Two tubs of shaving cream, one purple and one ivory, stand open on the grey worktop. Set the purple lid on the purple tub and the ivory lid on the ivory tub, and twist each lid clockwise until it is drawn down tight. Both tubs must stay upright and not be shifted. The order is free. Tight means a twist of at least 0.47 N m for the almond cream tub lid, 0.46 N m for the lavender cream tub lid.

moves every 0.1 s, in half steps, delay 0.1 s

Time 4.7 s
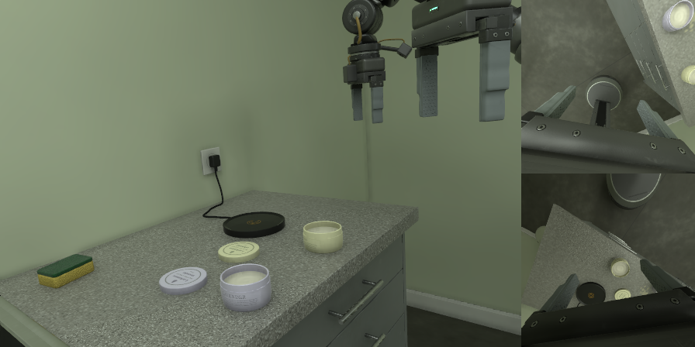C511 R558518468500600500509500400110e610439503 L554510359500600500491500600110e613423325

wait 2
R499498504498500500500
R499494511497498503500
R498490517495498503500
R496486524493496504500e523498519
R496484532491496506500e531498525
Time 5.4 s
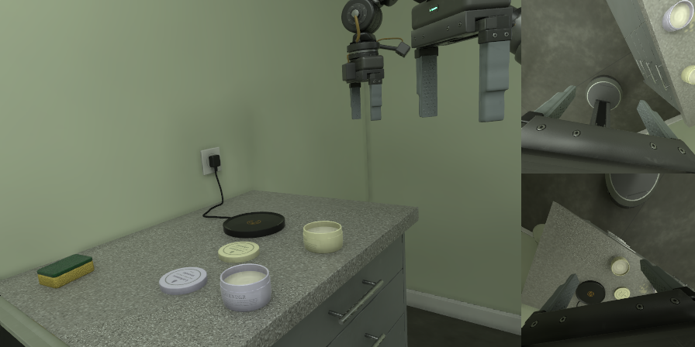C511 R558517471498600497510497401110e611439505 L554510359500600500491500600110e613423325

R495482536488494509500e539502531
R494480543486492512500e545508538
R494478549483490515500e550514543
R493478555482488517500e555518548
R494478559480486519500e558526549
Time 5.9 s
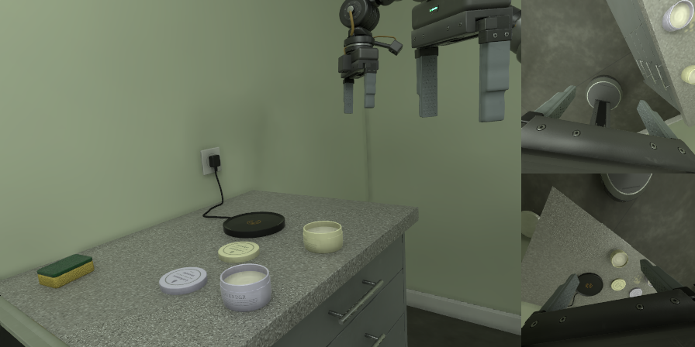C511 R556512482489598484518486403110e622441514 L554510359500600500491500600110e613423325

R495482563481484521500e560532551
R496486565478482526500e563542554
R496490565478480528500e561552555
R496496565477478533500e559564555
R495502561478478536500e554572552
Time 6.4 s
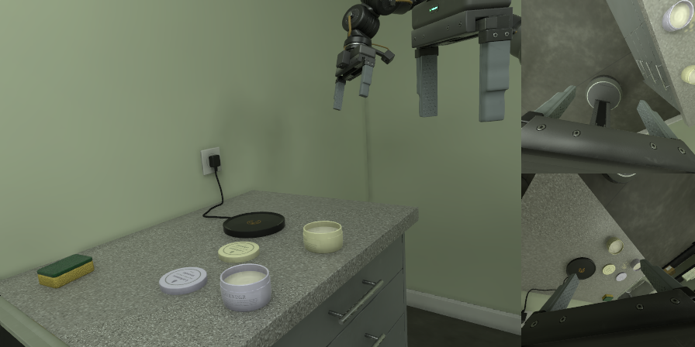C511 R555508498472589463537474411110e637450527 L554510359500600500491500600110e613423325

R489510556480474542500e552582549
R486518549481472546500e537590542
R481524538482472550500e528600536
R472530528484472551500e512606530
R463536516488470557500e498612523
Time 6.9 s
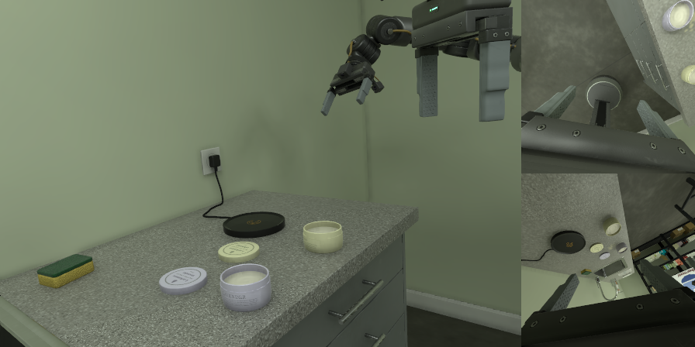C511 R552512511453565440566481428110e649472539 L554510359500600500491500600110e613423325

R451542502490470560500
R441544486493472562500
R430544474497474563500e447604495
R419542458502476565500e432600484
R404534438507476568500e412588471
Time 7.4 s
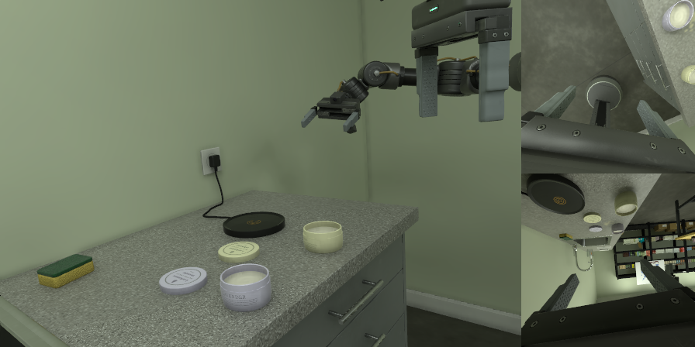C511 R538522509445533423583517447110e643499542 L554510359500600500491500600110e613423325

R398534423510480565500e404572464
R395528411516482564500
R395526401524484562500
R395528394532484560500
R396532392539486556500
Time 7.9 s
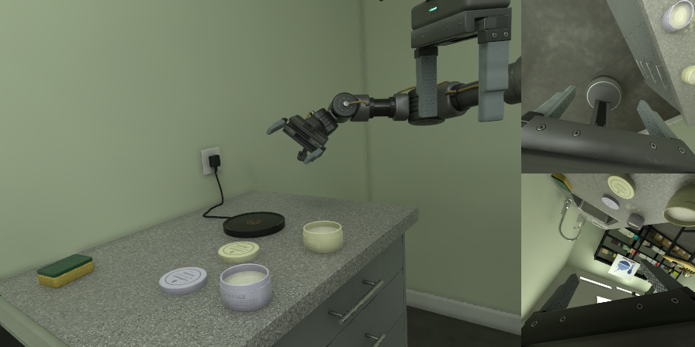C511 R512530487448513416566568469110e618516531 L554510359500600500491500600110e613423325

R399538393549486554500
R406538404556488550500
R416536420563488546500
R428530434567486545500
R439520447570482542500
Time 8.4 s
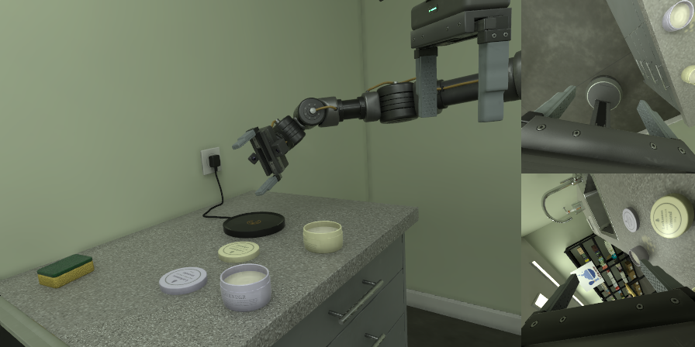C511 R487540463451530418529594516110e591511511 L554510359500600500491500600110e613423325

R452512458570478540500e442442426
R465504466571472538500e450438424
R477500473568470532500e462440431
R487494481565468529500e471440441
R495494489560468524500
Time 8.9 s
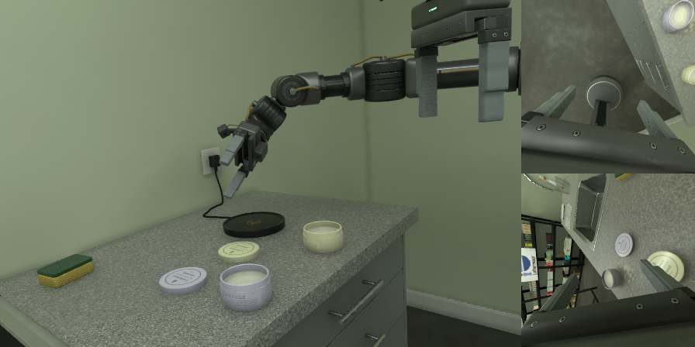C511 R477541453453559434489570571110e576496492 L554510359500600500491500600110e613423325

R501490496557466521500
R503488503553468515500
R504486509549472514500e491458457
R505484511542474512500e493466465
R505484513537476509500
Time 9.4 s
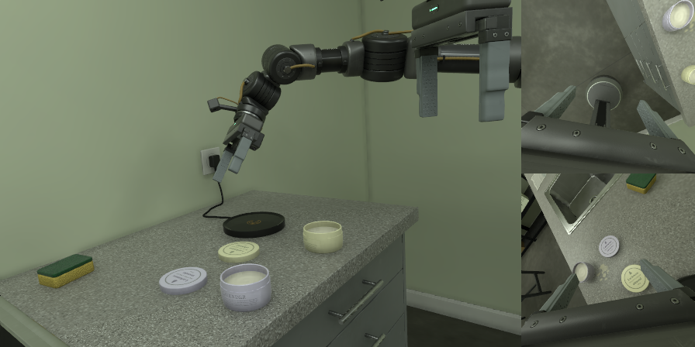C511 R477538453458579455458527587110e572483481 L554510359500600500491500600110e613423325

R503480514533480506500
R503482514528486505500
R503484512522488505500
R502488510516490504500
R501492506509494502500
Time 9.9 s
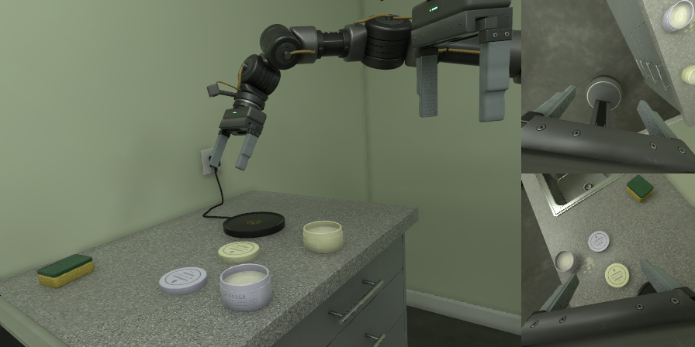C511 R478534457459586470444503583110e572475475 L554510359500600500491500600110e613423325

R500496502504498501500
hold
hold
R500502500
R500508500e496512493 L502508500e500508500
R500520500e498524492 L500520500e500520500
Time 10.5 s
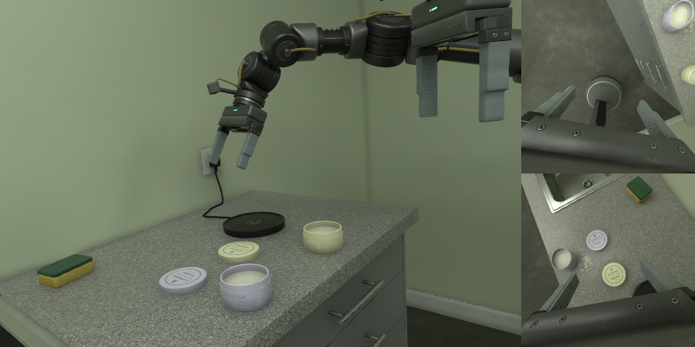C511 R478533457459586471443500582110e572474474 L554510359500600500491500600110e613423325

R500534500e499536496 L500534500e500534500
R500544500e500542500 L500544500e500542500
R500554500e501548504 L500556500e496548499
R500552500e500546502 L500552500e496548499
R500544500e500544500 L500544500e500544500
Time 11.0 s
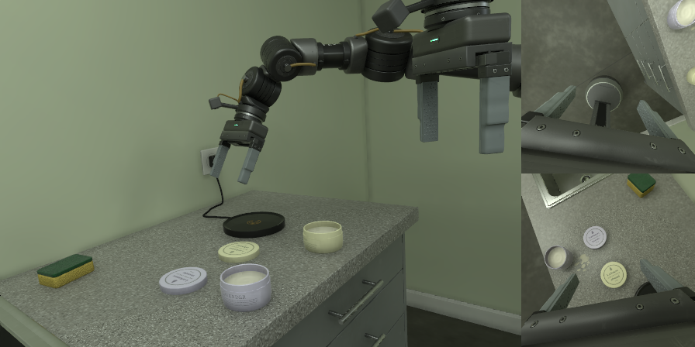C511 R478543457459587471443500582110e572484474 L554520359500600500491500600110e612431325

R502540500e500542498 L500540500e502542500
R502542500e500542500 L502542500e500542500
R500540500e500540498 L500540500e500542500
R500540500e500540498 L500540500e502542500
R500544500e500542500 L500542500e500544500
